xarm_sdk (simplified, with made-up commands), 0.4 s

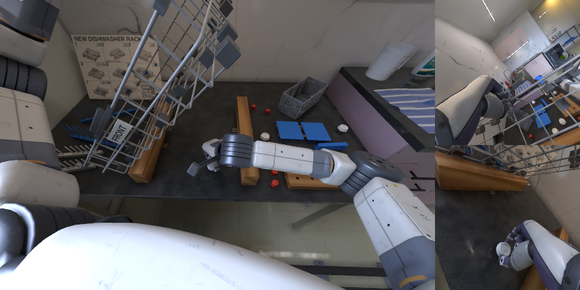R 391 120 41, 0 0 -100, 71 71 0, 16, tips 15 24 124, 16 68 125, 6 44 65, -10 41 57, -21 40 52. L 527 189 478, 16 -59 -79, -20 77 -61, 0, tips 15 -43 123, 23 -48 125, 6 -45 122, -10 -43 56, -22 -42 51. Base. Camera 124 22 513, 59 17 -79, 28 -96 0
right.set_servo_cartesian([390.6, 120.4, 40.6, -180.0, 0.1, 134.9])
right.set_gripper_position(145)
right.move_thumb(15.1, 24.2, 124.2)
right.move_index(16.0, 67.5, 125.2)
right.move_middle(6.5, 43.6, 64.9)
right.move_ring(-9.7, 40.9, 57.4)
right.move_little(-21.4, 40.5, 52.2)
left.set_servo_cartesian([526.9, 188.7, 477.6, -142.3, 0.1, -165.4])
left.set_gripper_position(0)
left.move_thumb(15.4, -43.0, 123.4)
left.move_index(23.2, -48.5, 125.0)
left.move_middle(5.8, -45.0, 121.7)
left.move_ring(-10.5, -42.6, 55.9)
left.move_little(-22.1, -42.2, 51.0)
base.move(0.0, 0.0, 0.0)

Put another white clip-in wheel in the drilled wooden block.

right.set_servo_cartesian([393.8, 93.5, 96.9, -180.2, 0.1, 134.9])
right.set_gripper_position(16)
right.move_thumb(16.1, 38.6, 121.3)
right.move_index(17.4, 54.2, 121.7)
right.move_middle(6.5, 44.6, 62.9)
right.move_ring(-9.8, 41.2, 56.7)
right.move_little(-21.0, 40.6, 52.0)
left.set_servo_cartesian([525.2, 187.6, 481.7, -142.4, 0.2, -165.4])
left.move_thumb(19.6, -77.4, 104.2)
left.move_index(17.9, -29.3, 114.9)
left.move_middle(4.0, -34.3, 113.9)
left.move_ring(-10.3, -42.3, 56.1)
left.move_little(-21.4, -41.3, 51.2)
base.move(0.0, -0.1, 0.0)
